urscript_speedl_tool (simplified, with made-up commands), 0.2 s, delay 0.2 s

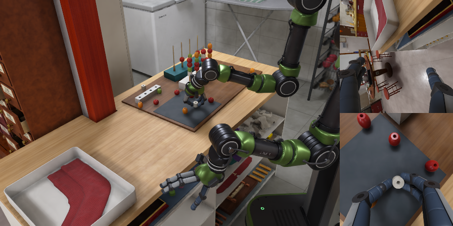R 72 820 1290, 3 92 38, 98 -9 16, 15, tips 0 -15 144, 12 17 146, -12 17 146. L -13 759 658, -78 60 -20, 58 80 15, 126, tips 0 75 145, 12 -74 147, -12 -74 147. Base. Camera 861, -3 56 83, 100 6 0

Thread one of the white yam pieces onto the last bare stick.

right: speedl(in_tool([0.203, -0.036, -0.070, 0.00, 0.00, 0.00]), a=5)
right: rq_move(255)
right: set_thumb([0.000, 0.000, 0.000])
right: set_index([0.000, 0.000, 0.000])
right: set_middle([0.000, 0.000, 0.000])
left: speedl(in_tool([0.000, 0.000, 0.000, 0.00, 0.00, 0.00]), a=5)
left: rq_move(0)
left: set_thumb([0.000, 0.000, 0.000])
left: set_index([0.000, 0.000, 0.000])
left: set_middle([0.000, 0.000, 0.000])
set_base([0.000, 0.000, 0.00])
